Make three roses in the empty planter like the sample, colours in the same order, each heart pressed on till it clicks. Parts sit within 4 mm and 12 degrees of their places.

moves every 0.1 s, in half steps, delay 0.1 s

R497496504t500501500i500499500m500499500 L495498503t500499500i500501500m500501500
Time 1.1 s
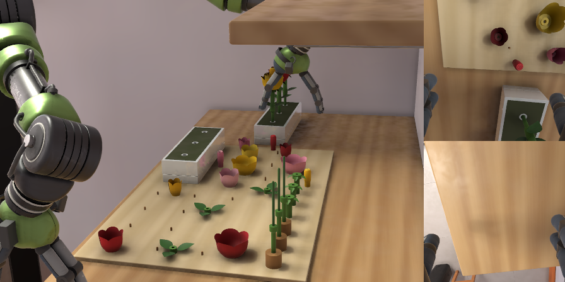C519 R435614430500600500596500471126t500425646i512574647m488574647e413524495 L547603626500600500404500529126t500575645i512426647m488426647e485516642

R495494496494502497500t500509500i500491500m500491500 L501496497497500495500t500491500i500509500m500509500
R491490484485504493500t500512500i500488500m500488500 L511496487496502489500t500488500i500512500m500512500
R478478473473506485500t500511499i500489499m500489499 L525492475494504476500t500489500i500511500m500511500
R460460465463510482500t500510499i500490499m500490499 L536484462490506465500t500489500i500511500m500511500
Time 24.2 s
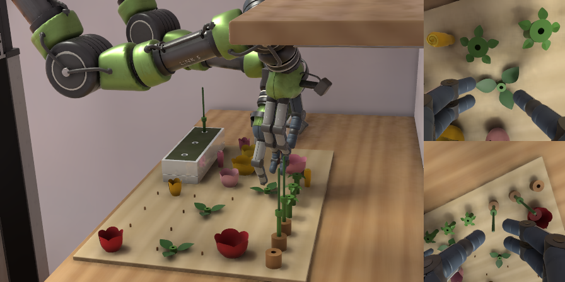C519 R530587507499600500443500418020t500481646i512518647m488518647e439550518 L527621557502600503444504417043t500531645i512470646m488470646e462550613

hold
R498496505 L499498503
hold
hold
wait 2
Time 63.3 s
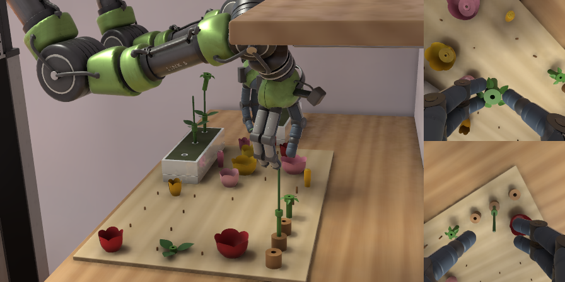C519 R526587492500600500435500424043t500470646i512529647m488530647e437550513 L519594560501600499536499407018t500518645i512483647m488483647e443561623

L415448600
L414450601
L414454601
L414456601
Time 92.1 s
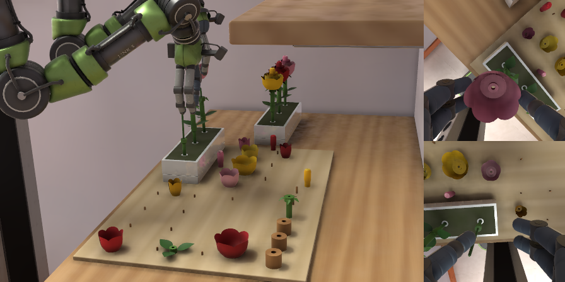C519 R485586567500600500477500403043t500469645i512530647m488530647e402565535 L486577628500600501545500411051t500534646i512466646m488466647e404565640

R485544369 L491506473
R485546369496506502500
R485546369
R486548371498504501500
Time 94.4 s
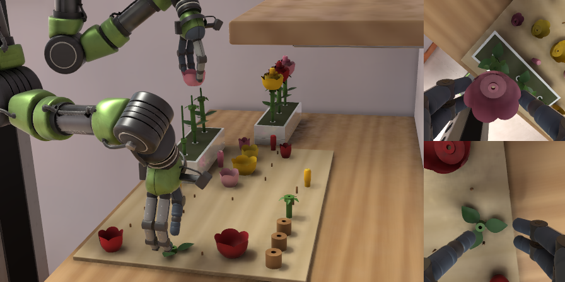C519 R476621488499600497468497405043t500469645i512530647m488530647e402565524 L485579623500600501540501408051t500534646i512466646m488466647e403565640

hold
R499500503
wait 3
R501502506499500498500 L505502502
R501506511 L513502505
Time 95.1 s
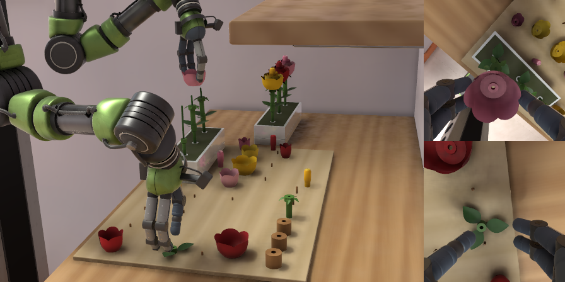C519 R477621488499600497468497405043t500469645i512530647m488530647e402565524 L485579624500600501540501408051t500534646i512466646m488466647e403565640

R501512511 L519504506
R498516505 L519506506
R498524501 L513506505
R498528501 L505508502
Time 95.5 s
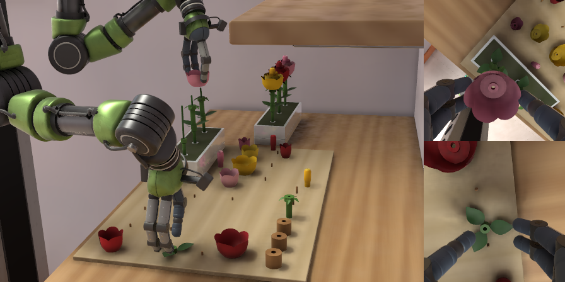C519 R477623490499600497468497405043t500469645i512530647m488530647e401565525 L488579624500600501540501408051t500534646i512466646m488466647e406566640

R498524501 L498508501
R498518501 L496510502
L499512503
L504518503
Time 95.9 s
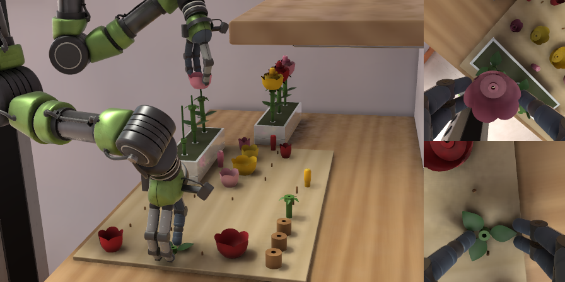C519 R477627490499600497468497405043t500469645i512530647m488530647e401565525 L489581624500600501540501408051t500534646i512466646m488466647e406566640

L506522504
L507528505
L504524504
L502518504
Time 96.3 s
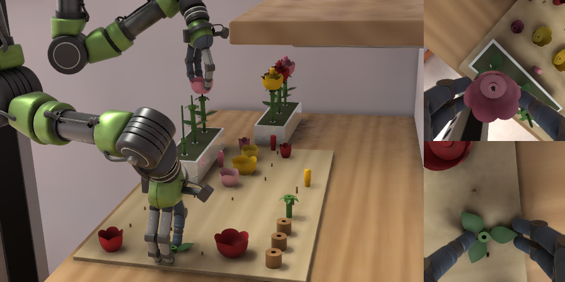C519 R477628490499600497468497405043t500469645i512530647m488530647e402565525 L490585625500600501540501408051t500534646i512466646m488466647e405566640

hold
hold
hold
Rt500504501i500496500m500495500 Li500502500m500502499
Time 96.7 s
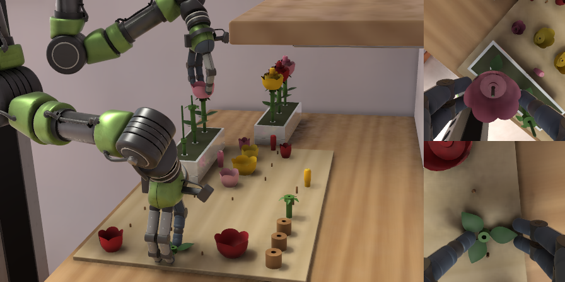C519 R477628490499600497468497405043t500469645i512530647m488530647e402565525 L491587625500600501540501408051t500534646i512466646m488466647e404565640

Rt500505500i500495500 Lt500499500i500501500m500501500
Ri500495500m500494500 Lt500501500i500499500m500499500
Rt500506500i500495500m500494500 Lt500502500i500498500m500498500
Rt500505500i500495500m500494500 Lt500504500i500496500m500497500
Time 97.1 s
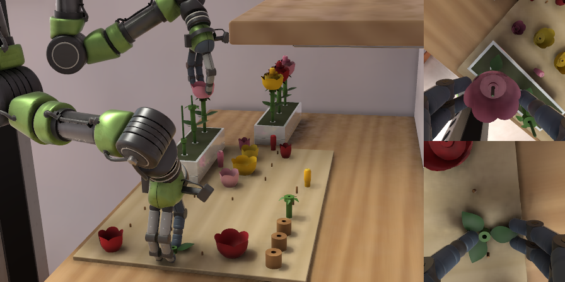C519 R477628490499600497468497405035t500473646i512525647m488525647e402565525 L491587625500600501540501408053t500535646i512465646m488465647e404565640

Rt500501500i500499500m500499500 Lt500505500i500495500m500496500
Rt500502499i500499499m500499499 Lt500506500i500495500m500495500
Lt500504500
Rt500504499i500498499m500497499
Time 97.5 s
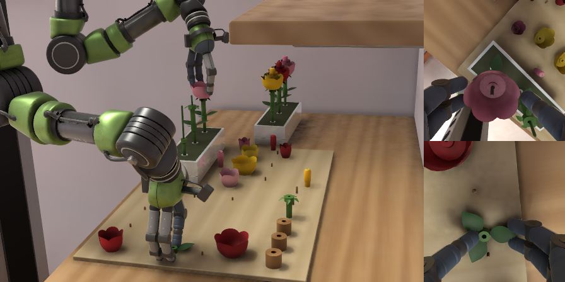C519 R477628490499600497468497405033t500473646i512524646m488523647e402565524 L491587625500600501540501408064t500542646i512460646m488460647e404565640

Ri500498500
R498498501 L498496501
R499482503 L498480501
R497460508 L499458498500502500500
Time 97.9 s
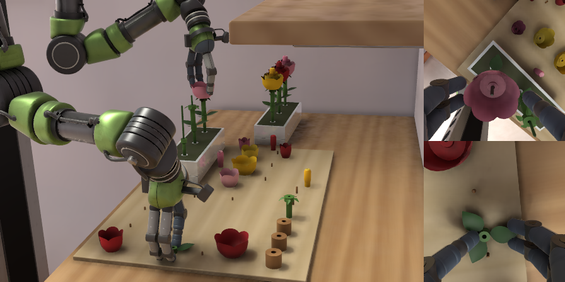C519 R477628490499600497468497405032t500474646i512524647m488523647e402565525 L491587625500600501540501408066t500542646i512459646m488460646e404565640

R499438530 L508430485498508501500
R498424555 L517416467498514501500
R500418580498498501500 L533428441500520500500
R499418597 L544452422500522500500
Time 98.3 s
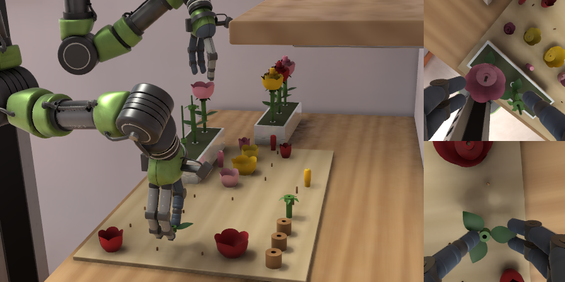C519 R477616497499600497468497405032t500474646i512524647m488523647e398566528 L493574620500600500534500406066t500542646i512459646m488459646e416566640

R498422608 L543478421498520501500
R496426614502498499500 L536494433498514501500
R495430616502498499500 L520500459
R494434619502496499500
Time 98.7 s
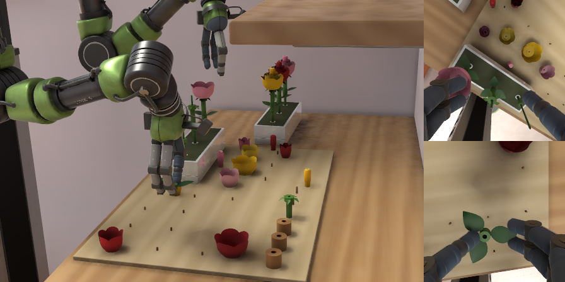C519 R477603516499600496469496405032t500474646i512524647m488523647e393566532 L500572609499600500525501403066t500542646i512459646m488459646e427566638

R497438620
R497440622
R498442623501498502500
R498446623
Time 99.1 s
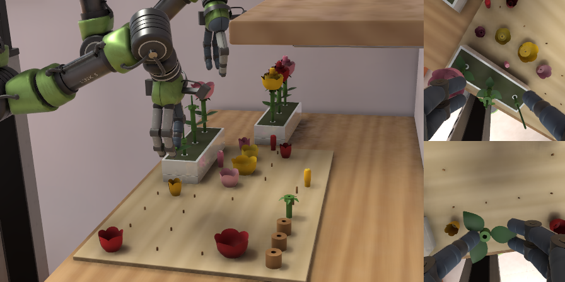C519 R477594534500600496471496404032t500474645i512523647m488523647e391566533 L500572608500600500525500403066t500542646i512459646m488459646e427566638

R499448625503496501500
R497452626502496499500
R497456629
R497460629502498499500
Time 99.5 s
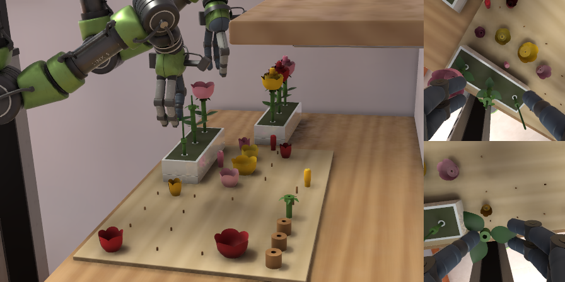C519 R477585556499600495473495404031t500475645i512523647m488523647e394566534 L501572608500600500525500403066t500542646i512459646m488459646e427566638

R497470624
R497482615
R498502590
R498516563502498499500
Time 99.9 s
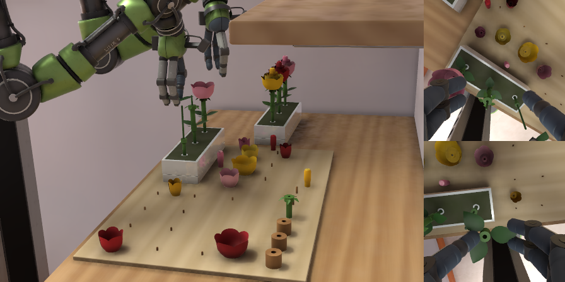C519 R476580577499600496473495404031t500475645i512523647m488523647e400566537 L501572608500600500525500403066t500542646i512459646m488459646e427566638

R496518533
hold
hold
hold
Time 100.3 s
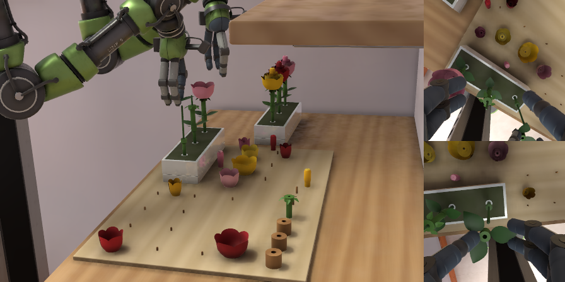C519 R476583583499600496474496403031t500475645i512523647m488523647e401565538 L501572608500600500525500403066t500542646i512459646m488459646e427566638

hold
hold
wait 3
R506498490501500497500
R513500485500500496500
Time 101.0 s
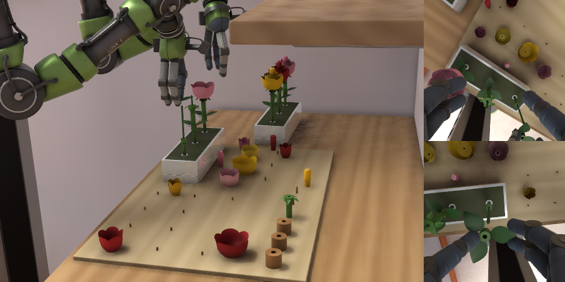C519 R477583582500600496474496403031t500475645i512523647m488523647e401565538 L501572608500600500525500403066t500542646i512459646m488459646e427566638

R513502485500500496500
R506504490
R501506497
R497510499
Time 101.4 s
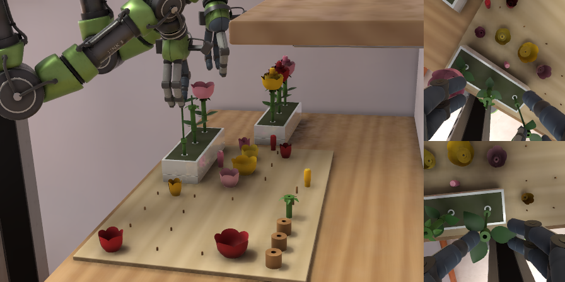C519 R479584580501600496474497403031t500475645i512523647m488523647e401565538 L501572608500600500525500403066t500542646i512459646m488459646e427566638

R497516499
R497524499
R497536499
R497548499
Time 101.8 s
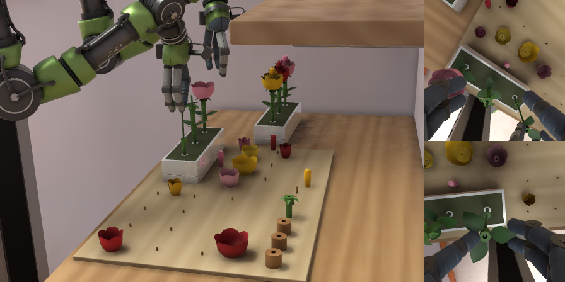C519 R479587580501600496474497403031t500475645i512523647m488523647e400566537 L501572608500600500525500403066t500542646i512459646m488459646e427566638

R498558501
R498564501
R497560499
R497552499
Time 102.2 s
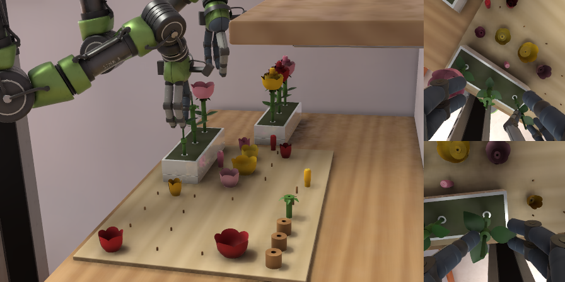C519 R479598580501600496474497403031t500475645i512523647m488523647e396566536 L501572608500600500525500403066t500542646i512459646m488459646e427566638

R497538499
R497526499
R497514499
hold
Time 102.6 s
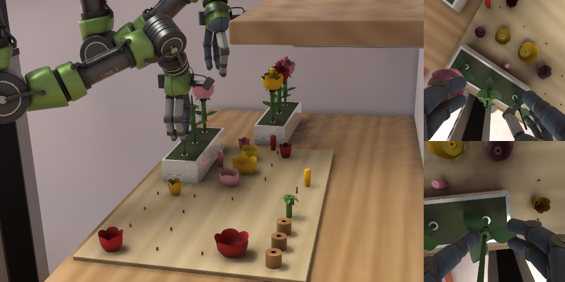C519 R479603580501600496474497403031t500475645i512523647m488523647e394566535 L501572608500600500525500403066t500542646i512459646m488459646e427566638

hold
hold
R498498501t500502500m500499500 Lt500496500i500504500m500504500
R498494501t500501500i500499500 Lt500495500i500505500m500505500
R498478501t500499500i500501500m500501500 Lt500495500i500505500m500505500
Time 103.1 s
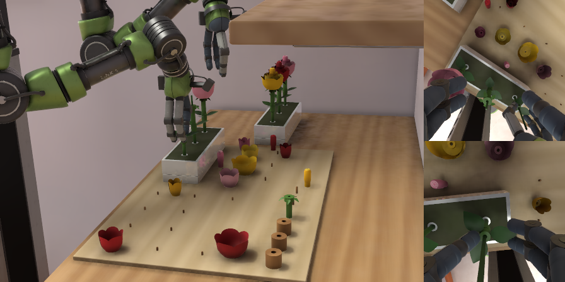C519 R479604580501600496474497403032t500474646i512523647m488523647e394566535 L501572608500600500525500403060t500539646i512462646m488462646e427566638

R497458499t500498500i500502500m500502500 Lt500499500i500501500m500501500
R497426499t500496500i500504500m500504500 Lt500498500i500502500m500502500
R499402498t500495500i500505500m500505500 Lt500497500i500503500m500503500
R504380496t500497500m500505500 Li500502500m500502500
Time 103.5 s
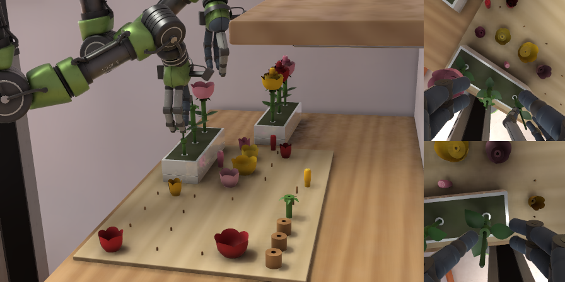C519 R478596580502600496474497403037t500471646i512526647m488526647e396566536 L501572608500600500525500403056t500537646i512464646m488464647e427566638

R513378485 Li500502500m500502500
R538410459500500500500 Lm500501500
R564454431 L498500496500502500500
R584500412501500502500 L501508484500504500500
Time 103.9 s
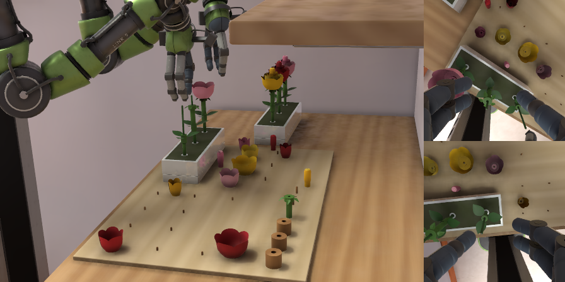C519 R483578577502600497474497403043t500469646i512529647m488529647e404565539 L501572608500600500525500403052t500535646i512466646m488466647e427566638

R589528405 L502520468500506500500
R589546405 L505540446500510500500
R586556408502500499500 L504558431499516498500
R585562409 L504574418499520498500
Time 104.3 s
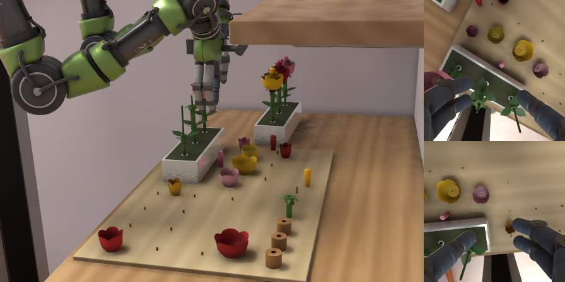C519 R500584559501600498474498403043t500469646i512529647m488530647e416562536 L502578600500600500519500402051t500535646i512466646m488466647e427566638

R584566412502500499500 L505582411499524498500
R582566413 L507588410500528500500
R580570414502500499500 L507592410500530500500
R580572414 L508594411499528498500
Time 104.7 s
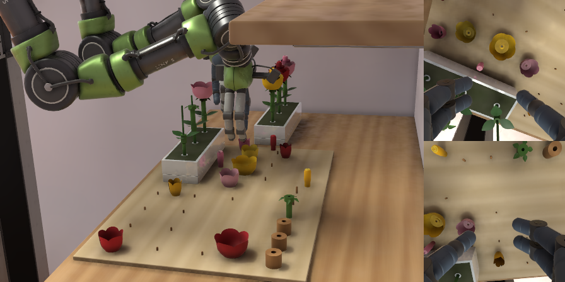C519 R513594546500600499474499403043t500469646i512529647m488530647e423560533 L503591587500600500506500400051t500535646i512466646m488466647e427566636

R579572416500500500500 L507594414499528498500
R575570421500500500500 L506592421497524499500
R569564428 L504588431497522499500
R556554441 L502576450497516499500
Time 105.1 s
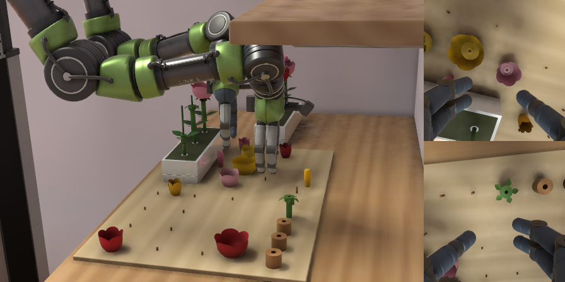C519 R528608530499600500474500403043t500469646i512529647m488530647e438552526 L505609571500600500489500401051t500535646i512466646m488466647e432565631

R541540456 L502560468499512498500
R523524475 L499536485
L497516495
hold
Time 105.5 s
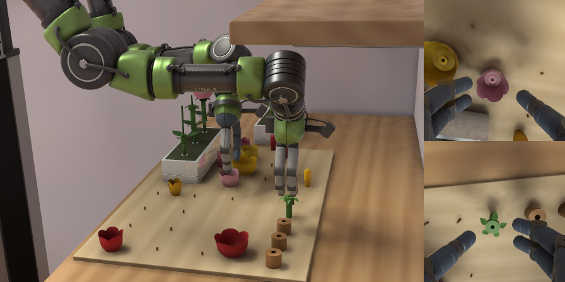C519 R534614524500600500474500403043t500469646i512529647m488530647e445547523 L505617567500600500483500401051t500535646i512466646m488466647e434564630

R498498501500500500500
hold
hold
hold
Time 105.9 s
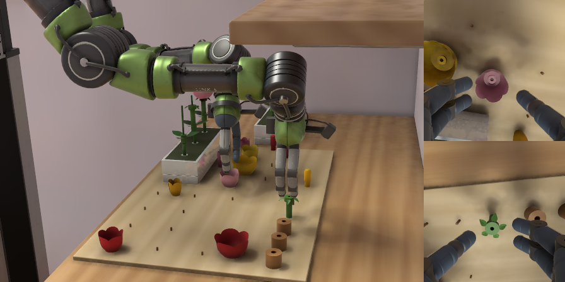C519 R534614524500600500474500403043t500469646i512529647m488530647e445547523 L505617567500600500483500401051t500535646i512466646m488466647e434564630

hold
hold
R497496504
hold
hold
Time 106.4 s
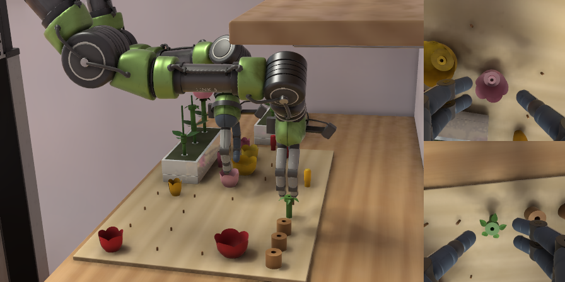C519 R534613524500600500474500403043t500469646i512529647m488530647e445547523 L505617567500600500483500401051t500535646i512466646m488466647e434564630

hold
L497506504
L496516506
L496526506
L497530504
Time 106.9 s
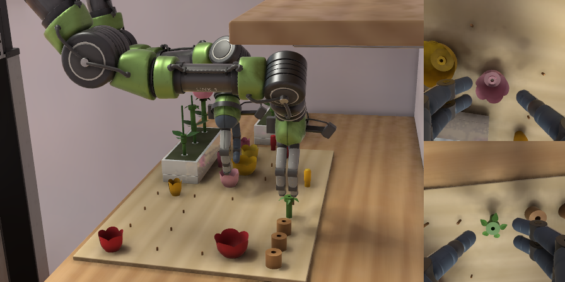C519 R534613524500600500474500403043t500469646i512529647m488530647e445547523 L505619567500600500483500401051t500535646i512466646m488466647e433564630

L498528501
L498522501
hold
hold
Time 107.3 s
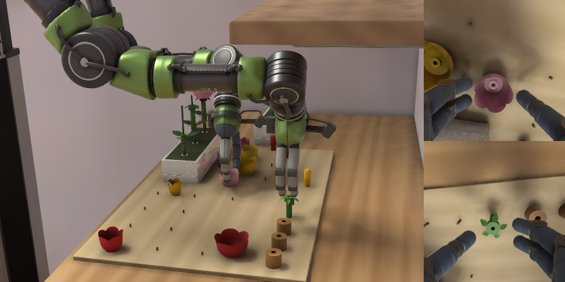C519 R534613524500600500474500403043t500469646i512529647m488530647e445547523 L505623568500600500483500401051t500535646i512466646m488466647e434564630

hold
hold
Lt500495500i500505500m500505500
hold
Lt500495500i500505500m500505500
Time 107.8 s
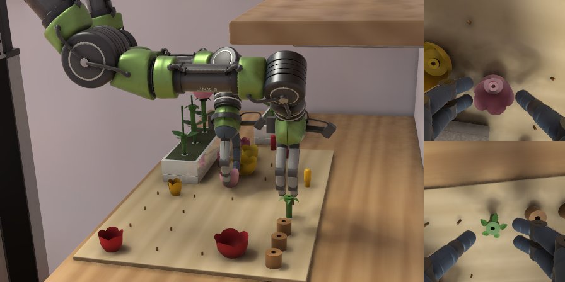C519 R534613524500600500474500403043t500469646i512529647m488530647e445547523 L505624568500600500483500401047t500532646i512469646m488469647e433564630

Lt500494500i500505500m500505500
Lt500494500i500505500m500505500
Lt500499500i500505500m500505500
Lt500497499i500502500m500502500
Lt500496498m500502499
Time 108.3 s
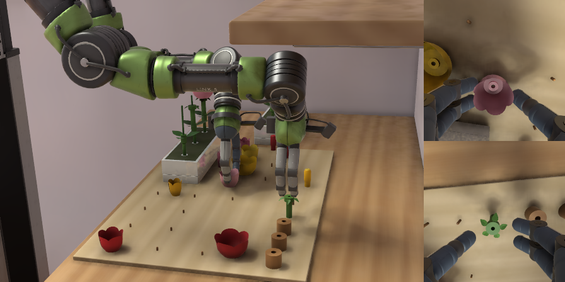C519 R534613524500600500474500403043t500469646i512529647m488530647e445547523 L505624568500600500483500401038t500528646i512473647m488473647e433564630

L498488501m500501499
L498470501498498501500t500496499i500502499m500502499
L498442505498494501500
L495414509500490500500
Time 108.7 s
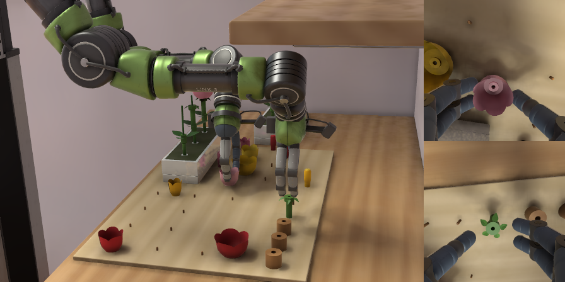C519 R534613524500600500474500403043t500469646i512529647m488530647e445547523 L505621568500600500484500401038t500527645i512473647m488472647e433564630

L492392520500486500500
L487378533501480502500
L484376550501476502500
L479380566500474500500
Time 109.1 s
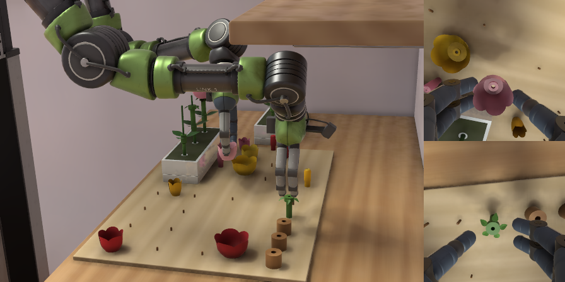C519 R534613524500600500474500403043t500469646i512529647m488530647e445547523 L504603571500600499493499400038t500527645i512473647m488472647e431565632

L475392581500472500500
L468404594501472502500
R498498501 L466416604501472502500
L463430614503472501500
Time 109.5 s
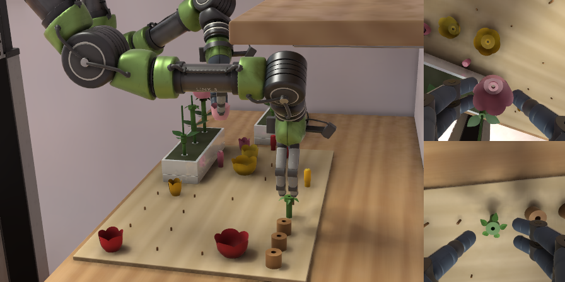C519 R534613524500600500474500403043t500469646i512529647m488530647e445547523 L500586583500600499507499400038t500527645i512473647m488472647e427566635

L462444621503472501500
L460456627503472501500
L459470625501474502500
L460486622501478502500
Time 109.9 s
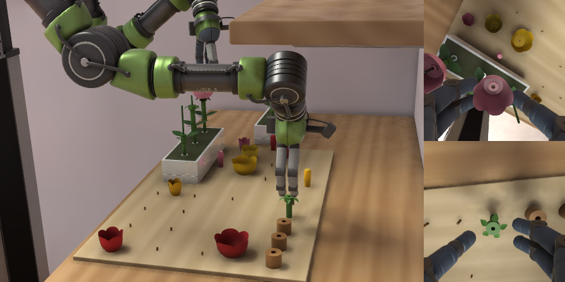C519 R534613524500600500474500403043t500469646i512529647m488530647e445547523 L494576603500600499524499403038t500527645i512473647m488472647e419566640

L466502604501482502500
L474518579502488499500
L484522548502492499500
L490516525
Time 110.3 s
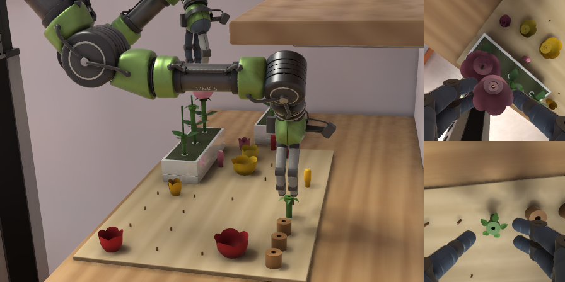C519 R534613524500600500474500403043t500469646i512529647m488530647e445547523 L488575621500600499535499406038t500527645i512473647m488472647e410566640

L495508509
hold
hold
hold
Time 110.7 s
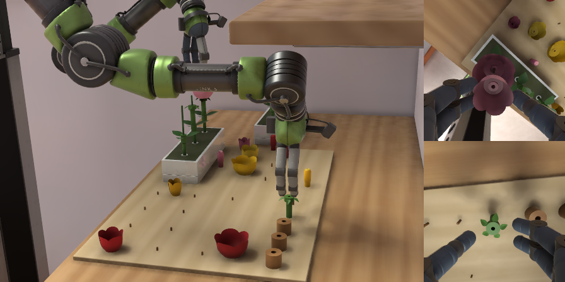C519 R534613524500600500474500403043t500469646i512529647m488530647e445547523 L487577624500600499537499407038t500527645i512473647m488472647e407566640

R496506504502498499500t500505500i500495500m500495500 L504502503503500501500
R495516507m500494500 L509506505504500500500
R495526507t500506500i500495500 L514510506505500502500
R497532504t500503499m500498499 L516510505504500500500
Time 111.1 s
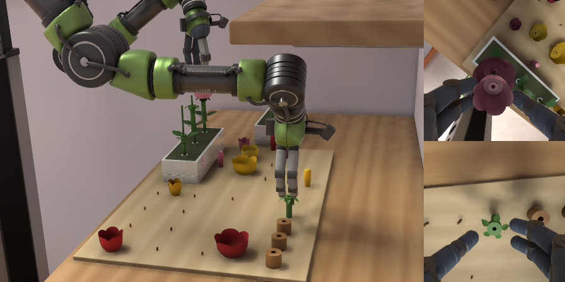C519 R534615525500600500475500403035t500474646i512525647m488525647e445547523 L489578625500600501537501407038t500527645i512473647m488472647e408566640

R498530501t500503499i500498499m500498499 L511510504
R498522501m500498500 L504508503
R497512499t500502500i500499500m500498500 L498508501
Ri500499500 L496510502
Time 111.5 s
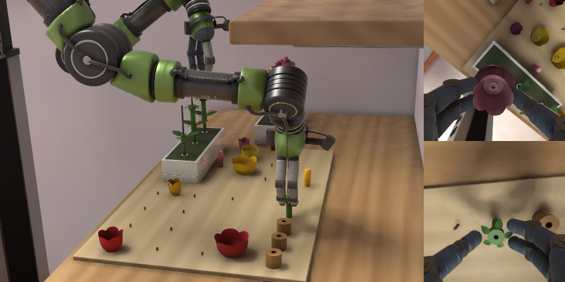C519 R534620525500600500475500403029t500477645i512523646m488523646e446546523 L491580626499600503537503407038t500527645i512473647m488472647e410566640

L498514501
Rt500499500m500501500 L498518501
L497518499
L497514499
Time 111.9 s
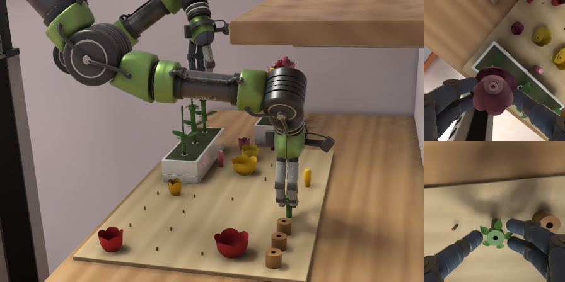C519 R534620525500600500475500403028t500477645i512522646m488522646e446546523 L491582626499600503537503407038t500527645i512473647m488472647e408566640

hold
hold
hold
L498500501
hold
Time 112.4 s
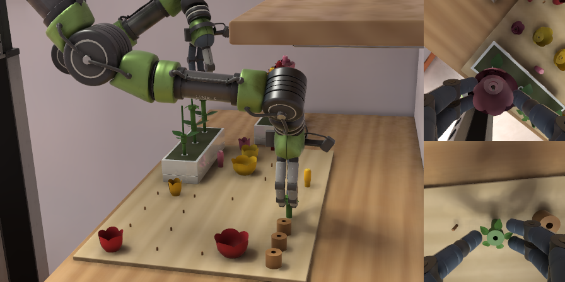C519 R534620525500600500475500403029t500477645i512522646m488523646e446546523 L491583626499600503537503407038t500527645i512473647m488472647e407566640

hold
Rt500503500i500497500m500496500 Lt500498500
Rt500504500i500496500 Lt500499500i500501500m500501500
Rm500496500 Lt500501500i500499500m500499500
Rt500504500i500496500m500496500 Lt500502500i500497500m500497500
Rt500504500i500496500m500495500 Lt500503500i500496500m500496500
